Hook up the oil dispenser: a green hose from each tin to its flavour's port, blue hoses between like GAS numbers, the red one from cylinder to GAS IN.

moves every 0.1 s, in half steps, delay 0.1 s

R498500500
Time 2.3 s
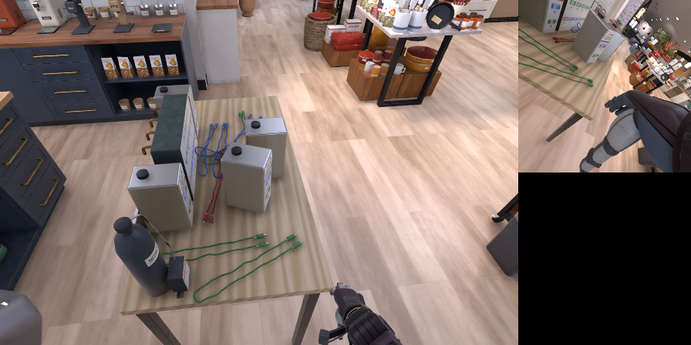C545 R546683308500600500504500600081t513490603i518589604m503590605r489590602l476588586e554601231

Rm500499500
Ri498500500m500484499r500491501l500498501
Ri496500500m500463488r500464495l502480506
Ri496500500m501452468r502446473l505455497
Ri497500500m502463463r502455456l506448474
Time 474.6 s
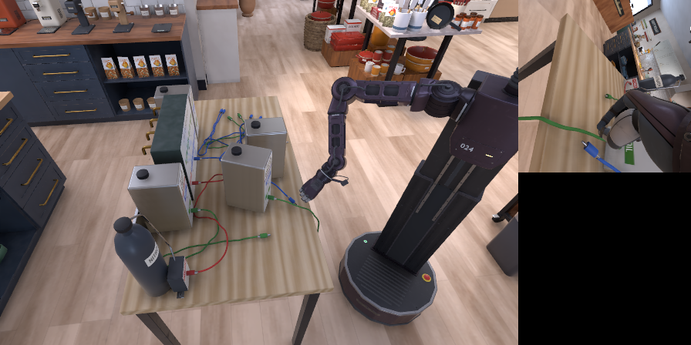C545 R545722427466591523440497420000t509536601i515538601m505538553r491535547l482536543e578633482

R507502470500512500500t505496504i498507504m500499509
R504500481t505503502i500501502
R504500489500504500500t502509497i501493497
Rt503520491i504481491m500500498r500500498l500501499
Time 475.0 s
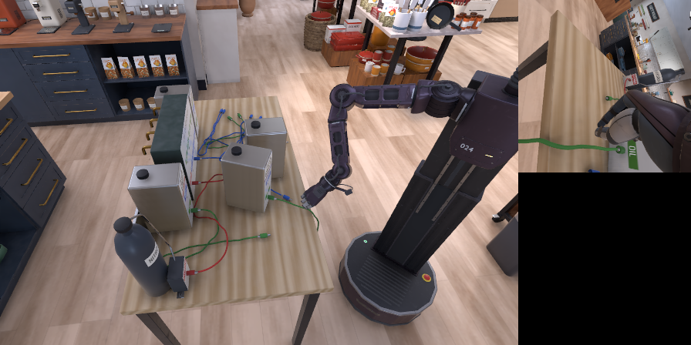C545 R546723421468591526433498426000t512533605i514544605m505537562r491534555l482532549e576635475

Rt504529485i506472484l501500498
Rt503520492i504481492m500500497l501500498
Rt503509497i502491497m500500497r500500498l501500498
Rt505501500i501499500r500500498l500500498
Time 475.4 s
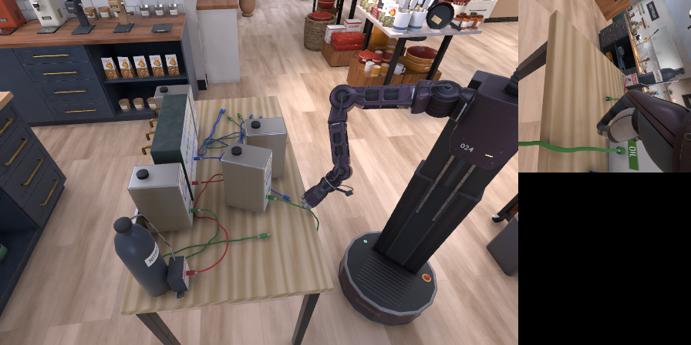C545 R546723420469591526432498427000t508538603i514540604m505537560r491534553l483533548e575635475

Rt505496502i500505502m500500497r500500498l500500498
Rt505498501i500503501m499500500r500501499l500501500
Rt504499500m500500502r500500501l500500501
Rm500500503r500500502l500500502
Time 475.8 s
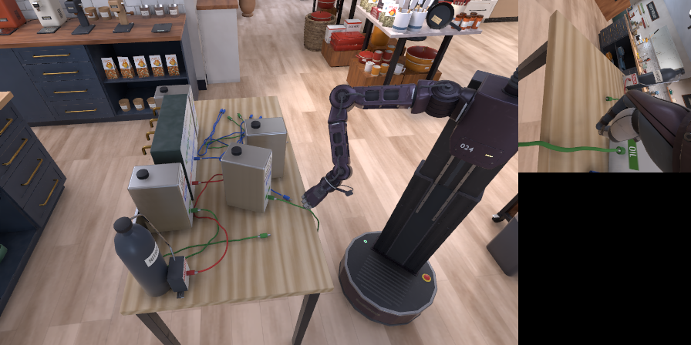C545 R546723420469591526432498427000t507537603i515540605m505537557r492534551l482533546e575635475

Rt504499500i500503501m500500503r500500503l500500502
Rt504500500i500502501m500500502l500500502
Rt504501500
Rt504503499i501499499m500500499r500500499l500500499
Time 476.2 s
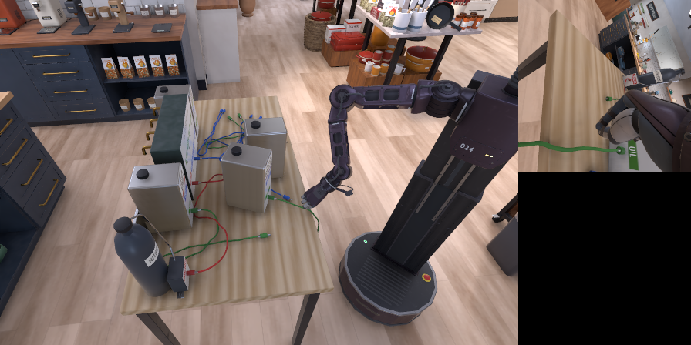C545 R546723420469591526432498427000t508537603i516540605m505537560r492534554l482533548e575635475

Rm500500498r500500498
Rl500500498
Rt503501500m500500498r500500498
hold
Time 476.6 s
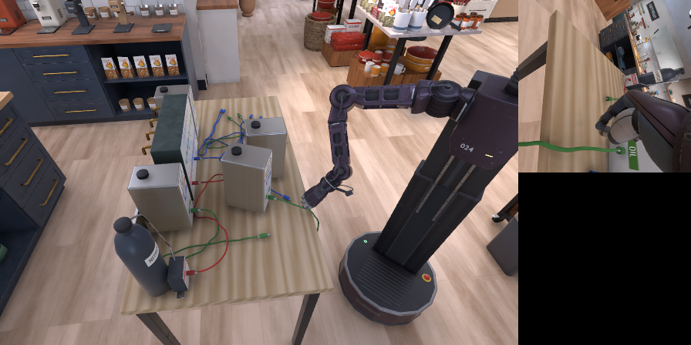C545 R546723420469591526432498427000t508538602i517540604m505537559r492534552l482533547e575635475

Ri500500501l501501499
R502496500t503500500
R502486500t503493501i500506502m500500501r500500501l501500501
R502472498t502484501i499515502m500500504r500500503l500499502
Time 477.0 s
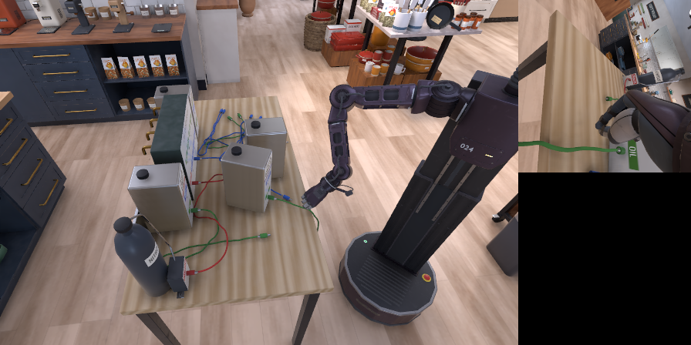C545 R546723420469591526432498427000t508538602i517540605m505537558r492534551l482534546e576635475

R502456498t503480501i499520502m500500505l500499503
R502442500t501485501l500499502
R498424502i499508500r500500502
R491410506t501498500i498503499l500500501
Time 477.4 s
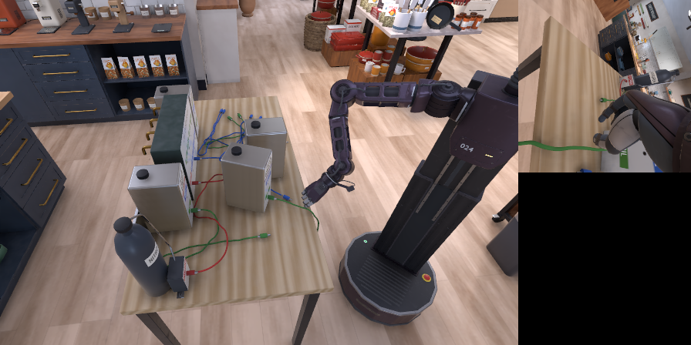C545 R546714420469591526432498427014t511521603i516557607m505537562r492534554l482533549e576632479

R484398513t501500500i498500499
R475390519i498500499
R466386527t501501501
R457388533
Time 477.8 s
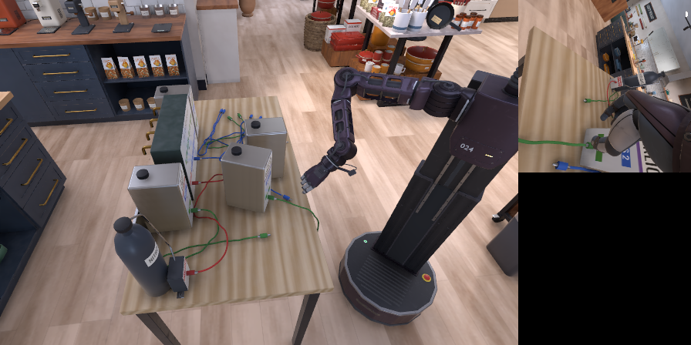C545 R543694423469591526432498427017t512519604i514560606m505537563r492534555l482533550e581626489

R450394538t501501501i499499500
R446404539
R446418539
R452430536
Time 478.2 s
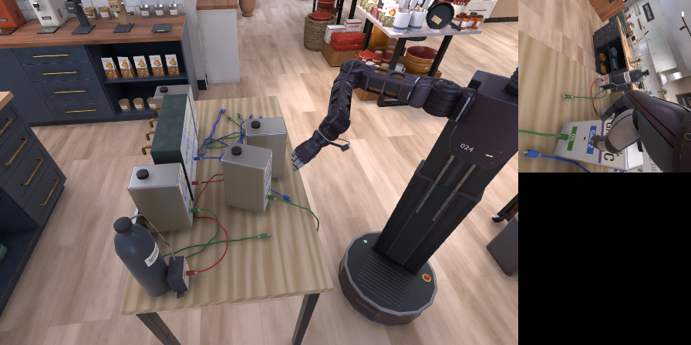C545 R533673430469591526432498426016t512519605i513559606m505537563r492534555l482533550e586623498

R461444530
R470456522
R479470516
R487480509
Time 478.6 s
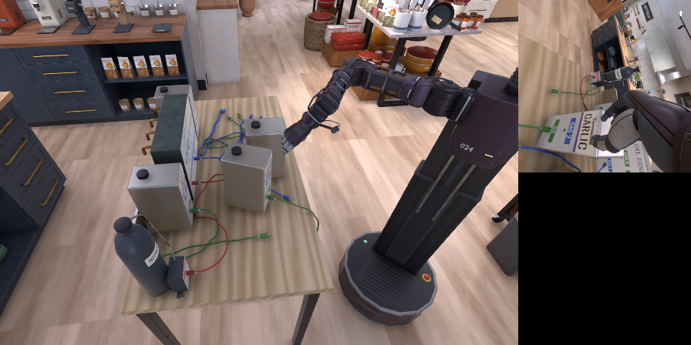C545 R524661437469591526432498426016t512520605i513559606m505537563r492534555l482533550e588622500

R494490503
hold
hold
hold
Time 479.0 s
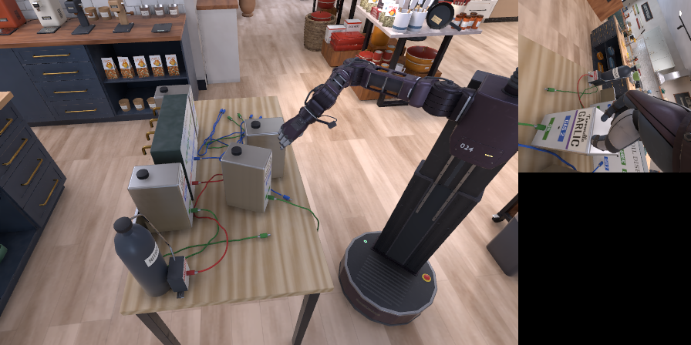C545 R522659438469591526432498427016t512520605i513559606m505537563r492534555l482533550e588622500

hold
hold
R502500500
hold
hold
R502500498
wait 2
B499494500
B498483500
